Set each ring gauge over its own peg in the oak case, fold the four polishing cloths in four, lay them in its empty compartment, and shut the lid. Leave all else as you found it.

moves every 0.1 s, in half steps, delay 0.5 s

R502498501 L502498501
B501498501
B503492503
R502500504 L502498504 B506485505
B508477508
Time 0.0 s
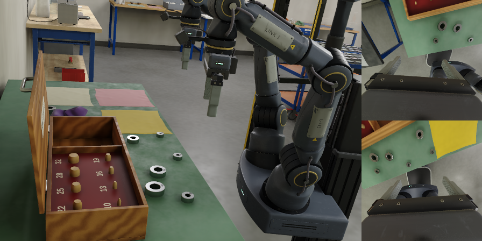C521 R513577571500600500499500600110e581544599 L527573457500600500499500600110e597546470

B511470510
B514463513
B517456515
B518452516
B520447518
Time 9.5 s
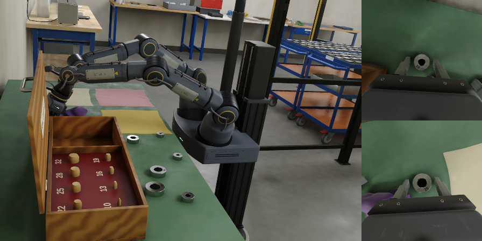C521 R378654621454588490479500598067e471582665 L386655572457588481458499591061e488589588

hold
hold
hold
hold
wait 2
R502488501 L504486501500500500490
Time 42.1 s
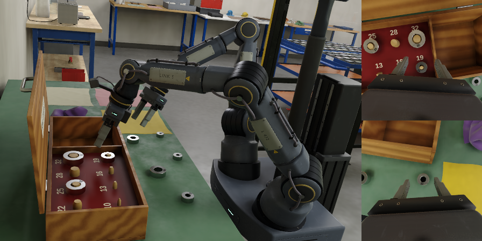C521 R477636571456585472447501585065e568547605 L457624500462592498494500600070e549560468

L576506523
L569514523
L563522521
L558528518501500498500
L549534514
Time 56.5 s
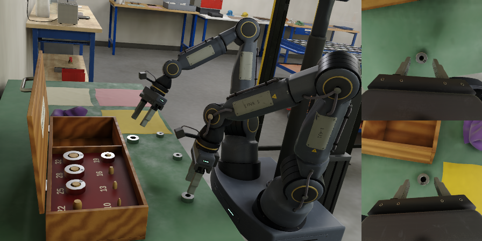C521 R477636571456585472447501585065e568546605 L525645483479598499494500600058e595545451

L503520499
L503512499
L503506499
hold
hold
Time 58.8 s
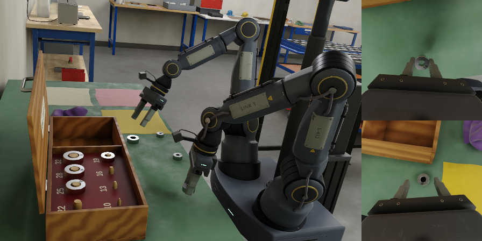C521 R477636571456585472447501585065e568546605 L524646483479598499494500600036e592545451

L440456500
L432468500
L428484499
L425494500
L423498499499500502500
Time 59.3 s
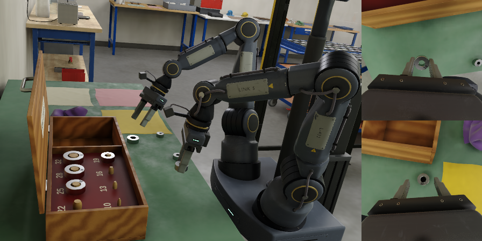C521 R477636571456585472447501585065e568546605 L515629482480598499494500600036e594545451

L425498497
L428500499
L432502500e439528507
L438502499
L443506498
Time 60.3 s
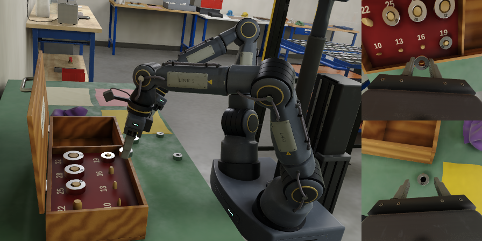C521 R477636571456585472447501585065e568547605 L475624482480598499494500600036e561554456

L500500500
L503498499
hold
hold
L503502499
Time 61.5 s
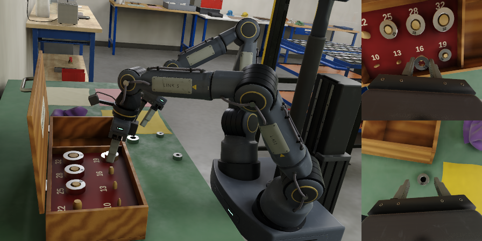C521 R477636571456585472447501585065e568547605 L467628482479598499494500600036e553559458

L503518499
L503518499
L503516499
L501514498
L501510498
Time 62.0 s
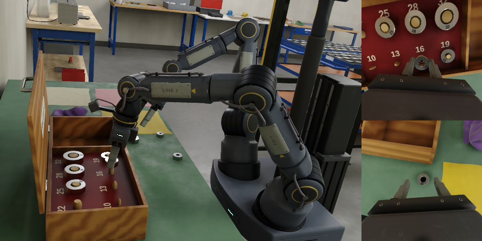C521 R477636571456585472447501585065e568547605 L467633482480598499494500600036e552560458

L503506499
L503502499
hold
hold
L503500499500500500510
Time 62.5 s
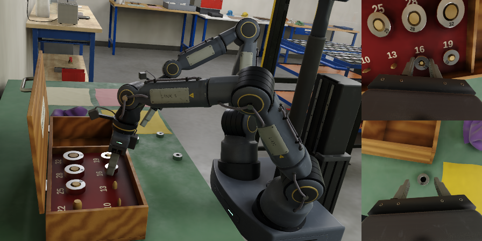C521 R477636571456585472447501585065e568547605 L467638482479598499494500600036e551561457

hold
hold
hold
hold
hold
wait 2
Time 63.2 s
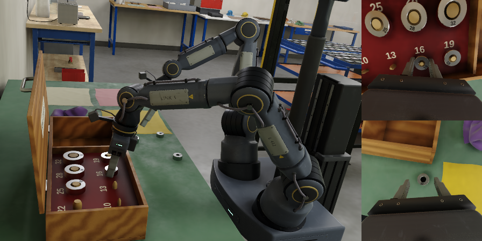C521 R477636571456585472447501585065e568547605 L467639482479598499494500600036e551561457

L501484498
L501468498
L502452501
L503442499
L505436496
L510432492
L516432484
L524438475501498498500
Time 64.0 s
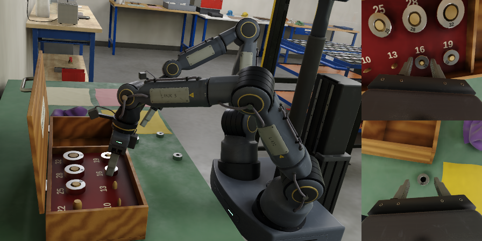C521 R477636571456585472447501585065e568547605 L467637481480598499494500600046e551560457

L530450467499496497500
L536464462499496497500
L540482455501496496500
L544494453501494496500
L549498446501494496500
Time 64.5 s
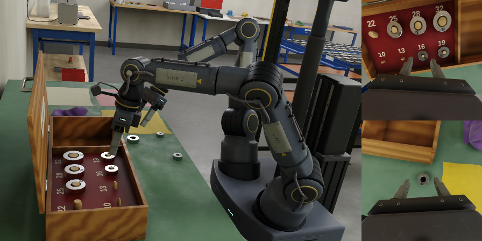C521 R477636571456585472447501585065e568547605 L468621480479598499495500600046e556557458

R503500499 L553498444501494496500
R501504498 L555500441500494493500
R497510498 L557500437500494493500
R493516495499498502500 L556498436502494494500
R491520496 L560498434502494494500
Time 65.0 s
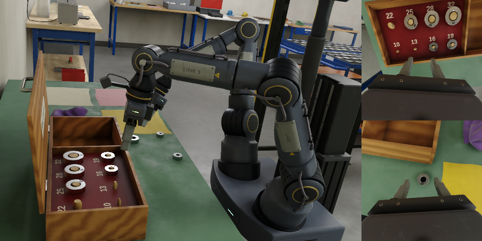C521 R477636571456585472447501585065e568547605 L479611469483598498490500600046e565553453

R489526498501500503500 L561498435500492493500
R491528496 L561498435500492493500
R494530498 L560500434501494496500
R494530498 L558500436501494496500
R498530499 L555498441502494494500
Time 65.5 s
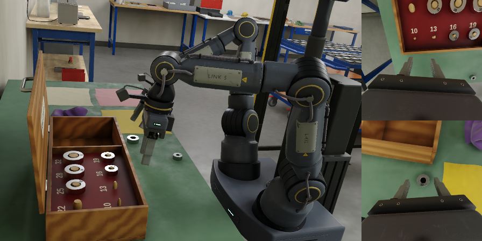C521 R476638571456585471447501585065e566546603 L493611453488599499485500599046e579549448

R501530498 L552498446502494494500
R503528499 L549498446501494496500
R503522499 L546498451501496496500
R502516501e482502490 L541500458501496496500
R502512501 L537500460501496496500
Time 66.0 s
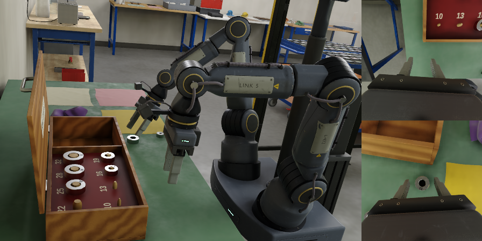C521 R473646570455585472447500585065e557545596 L508611436492600499479500598046e592548445

R502506501 L533498467499496497500
L526498472499496497500
L517498482
L510498490
hold
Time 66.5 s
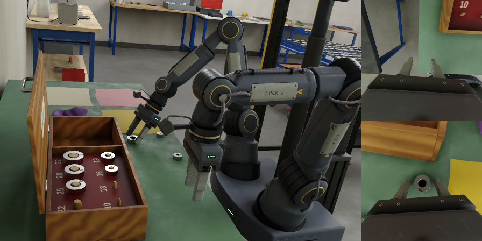C521 R473654570455585472447500585065e551546593 L522611421497600500474499596046e598547445

L504500501
hold
hold
hold
hold
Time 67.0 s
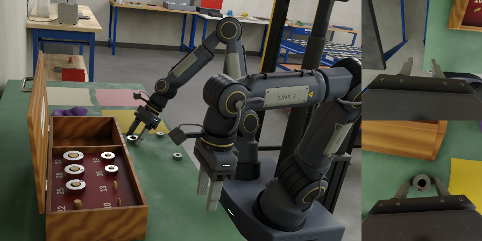C521 R473655570455585472447500585065e550546593 L528611414499600500471500596046e600547445

hold
L501498503
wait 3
R502500501500500500472
hold
hold
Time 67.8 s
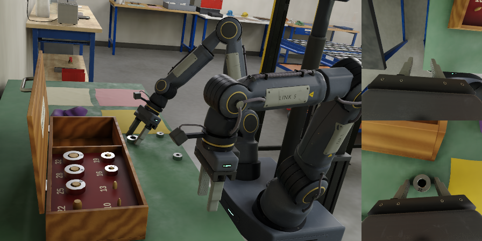C521 R473655570455585472447500585065e550546593 L528611414499600500471500596046e600547445

hold
hold
R500498500
hold
hold
R502498501500500500490
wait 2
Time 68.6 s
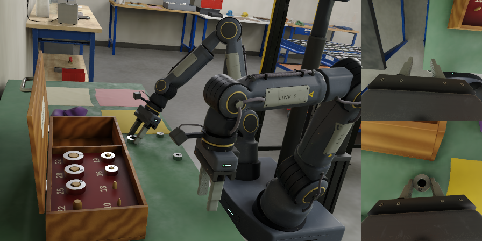C521 R473655570455585472447500585044e550546593 L528611414499600500471500596046e600547445

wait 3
R502486501
R502474501
R503460499
R503450499
R502440501
R500438500
R500436500
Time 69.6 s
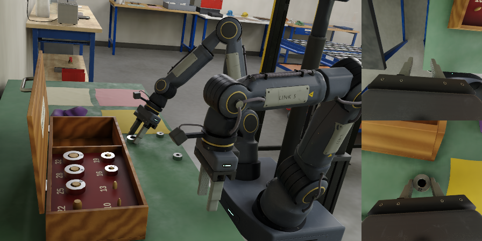C521 R473654570455585472447500585044e551546593 L528611414499600500471500596046e600547445

R500436500
R501440491
R501448481
R498458472500498500500
R495468468
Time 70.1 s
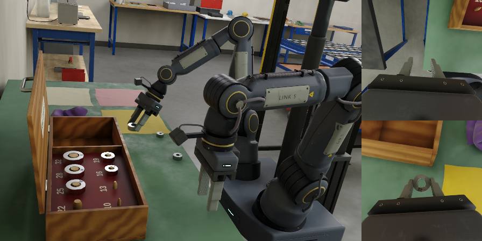C521 R473640570455585472447500585044e562545599 L528611414499600500471500596046e600547445

R497482462499498502500
R498492457499496502500
R496498453
R493498449500498500500
R494498445500498500500
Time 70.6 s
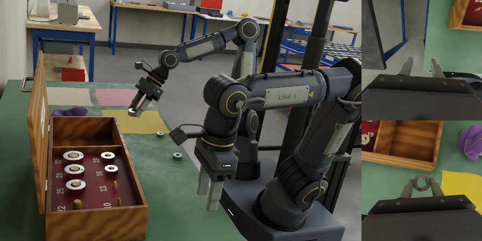C521 R472625566455585472446500584044e568547606 L528611414499600500471500596046e600547445

R495498441499496502500
R492498437499496502500
R492498434
R494498431500496500500
R494496428
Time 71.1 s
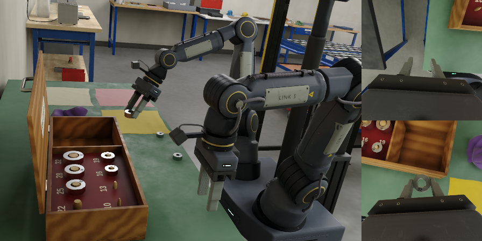C521 R470623554456585471445500583044e563545601 L528611414499600500471500596046e600547445

R492498427500496500500e476496443
R490498423499496502500
R489496420499496502500
R489496420500496500500
R490498418500496500500
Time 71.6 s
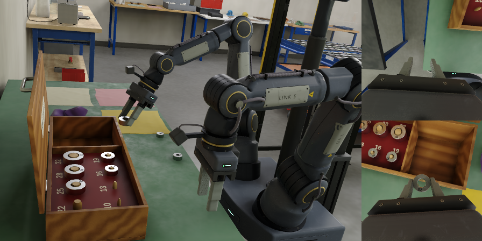C521 R468623536457585469442500581044e556544590 L528611414499600500471500596046e600547445

R490498418499496502500
R490498418497496501500 L502498501
R489498420498494499500
R489498420
R491496421499496502500
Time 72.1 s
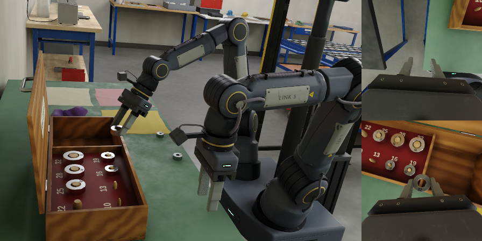C521 R465623516457585468439500580044e550544574 L528611414499600500471500596046e600547445

R492496419
R492498424499496502500
R490498426
R491496428500496500500
R490496433500496500500
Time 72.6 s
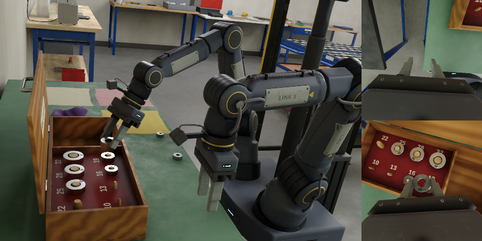C521 R462624491460585466436500577044e543547557 L528611414499600500471500596046e600547445

R491498436499496502500
R492498437499496502500
R494496442
R493496447497498501500
R493498449497496501500
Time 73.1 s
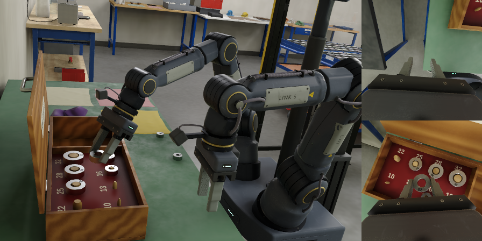C521 R459623469461585465433500574044e538555542 L528611414499600500471500596046e600547445

R496500453
R495502461500498500500
R496506463500498500500
R495508468
R496508473499498502500
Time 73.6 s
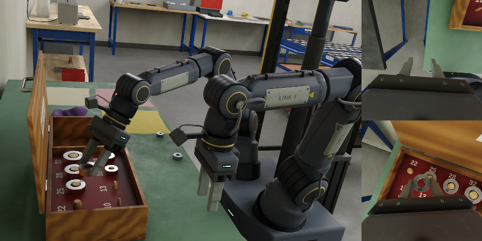C521 R457623451461585464431500573044e533564530 L528611414499600500471500596046e600547445

R499508480
R500506490
R501504498
hold
hold
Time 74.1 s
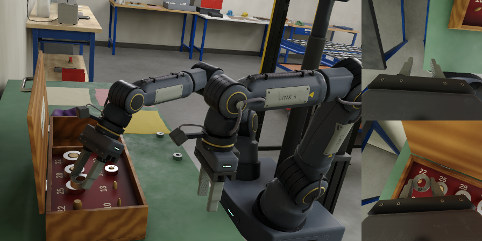C521 R455625440462585463430500571044e529575521 L528611414499600500471500596046e600547445

hold
hold
hold
hold
R501496506
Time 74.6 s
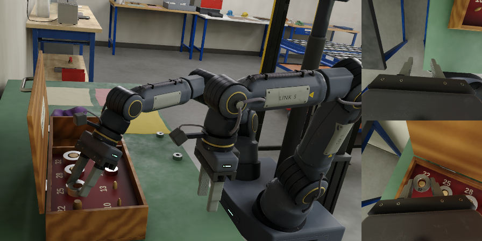C521 R455627436462585462429500571044e528579518 L528611414499600500471500596046e600547445

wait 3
R503502502
R502506501
R502508501500500500500
R502510501
R503514502
R503516502
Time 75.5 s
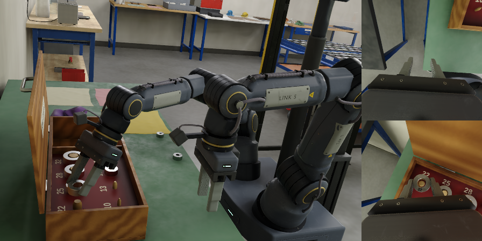C521 R455627437462585462429500571044e528578519 L528611414499600500471500596046e600547445

R502516501
R502518501
R502516504
R502516504
R503514502
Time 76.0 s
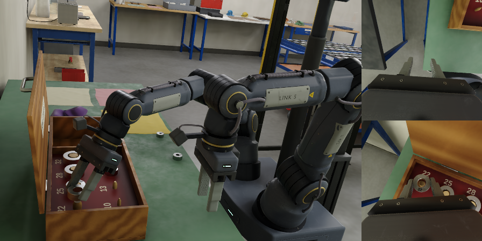C521 R455631436462585462429500571044e528579518 L528611414499600500471500596046e600547445

R502512501
R501508503
R502506504
hold
R501498503501500498500
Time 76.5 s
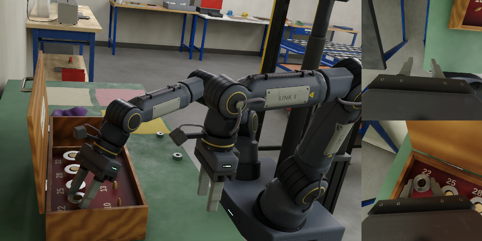C521 R455636436462585462429500571044e528579518 L528611414499600500471500596046e600547445

hold
hold
R503500502500500500510
hold
hold
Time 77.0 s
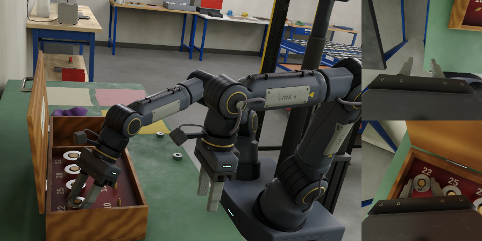C521 R455639436462585462429500571044e528580518 L528611414499600500471500596046e600547445

hold
hold
hold
hold
hold
R501490503
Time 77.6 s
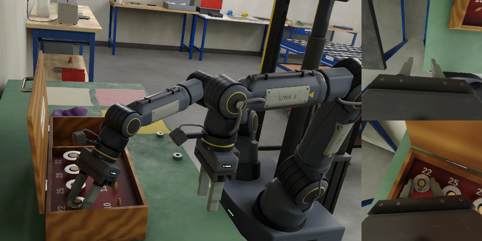C521 R455639436463585463429500571044e528580517 L528611414499600500471500596046e600547445

R501478503
R501464503
R502456504
R503452507
R504454512
R507462522
R510472528e516468516
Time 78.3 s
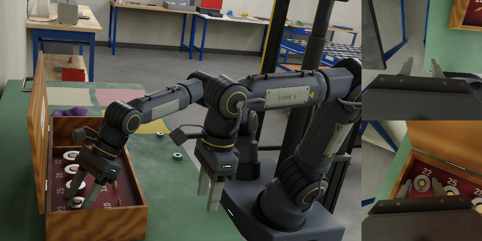C521 R455636436463585463429500571054e528580517 L528611414499600500471500596046e600547445

R511484534500502500500
R513492541501502498496
R514498546
R515498549501500498493
R517498553501502498500
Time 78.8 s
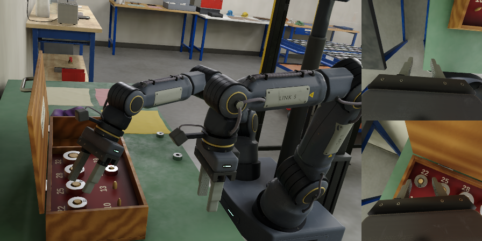C521 R456625439463585463429500571054e529576520 L528611414499600500471500596046e600547445

R516498557503502499497
R518498563503502499500
R520498567501502498500
R521498568502502497500
R522498571
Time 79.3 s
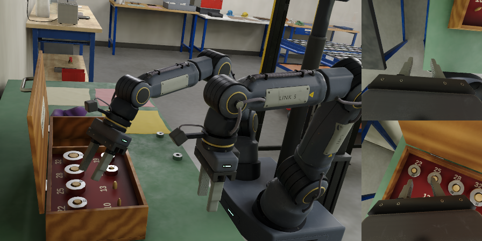C521 R459624451464586464430500571047e534565528 L528611414499600500471500596046e600547445

R522498574502502497500
R523498579
R525500580504502498500
R526500583
R526498586502502497500
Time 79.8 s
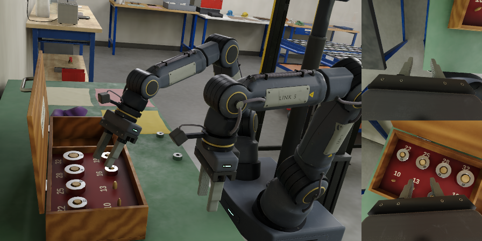C521 R464624468464587466431500573044e539555540 L528611414499600500471500596046e600547445

R526498586502504497500
R527498589502504497500
R528498587502502497500
R527498589504502498500
R527498589504502498500
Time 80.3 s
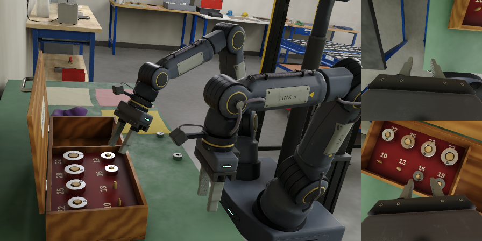C521 R470624490465588468432500574044e545547556 L528611414499600500471500596046e600547445

R525500587502502497500
R527500589502502497500
R528498587502502497500
R526498586502502497500
R526500583504504498500
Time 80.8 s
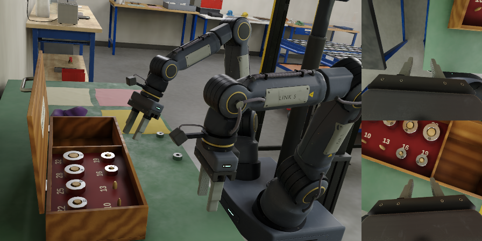C521 R477624514466590471434500575044e553543576 L528611414499600500471500596046e600547445

R525500580504504498500
R527500581502502497500
R523500579502502497500
R523500576502502497500e531528558
R522504571502502497500e529528554
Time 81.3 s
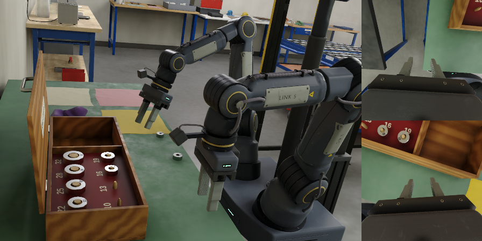C521 R484624538468591473436500577044e561544596 L528611414499600500471500596046e600547445

R522512566504502498500e530526545
R521518565
R520522560501502498500
R519526557502502497500
R517530553
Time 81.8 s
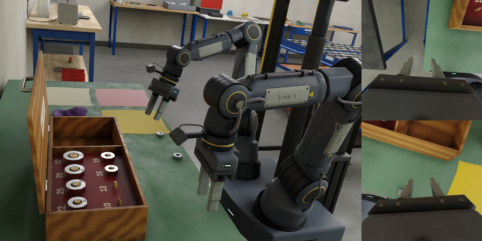C521 R490624559470592475437501578044e571551614 L528611414499600500471500596046e600547445

R515532549501502498500
R514534543501502498500
R513534538
R511530534
R511528530501502498500
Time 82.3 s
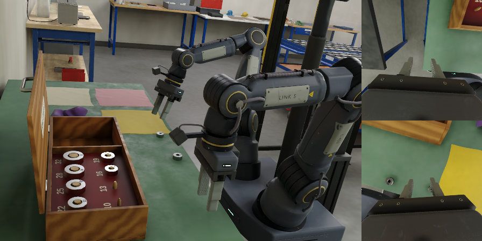C521 R495630576471593478439500579044e579557624 L528611414499600500471500596046e600547445

R508524520
R505520513e499504504
R503512507
R502506501
hold
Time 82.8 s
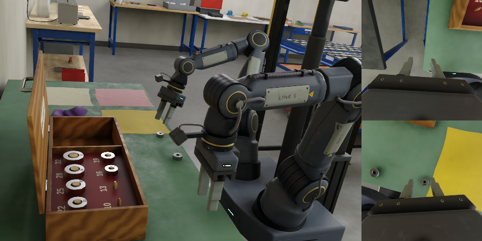C521 R498640587472594478439501579044e584560626 L528611414499600500471500596046e600547445

R502500501
hold
hold
hold
hold
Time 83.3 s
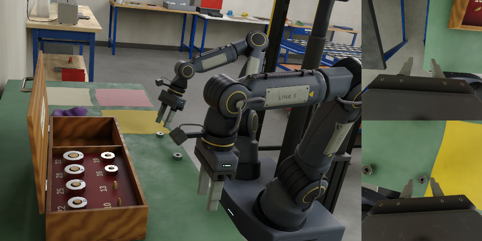C521 R499644589473594479440501580044e584560627 L528611414499600500471500596046e600547445

R501498498
R502500497
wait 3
R500504500
R498510499
R498516499502500501500
R498520499
R498524499
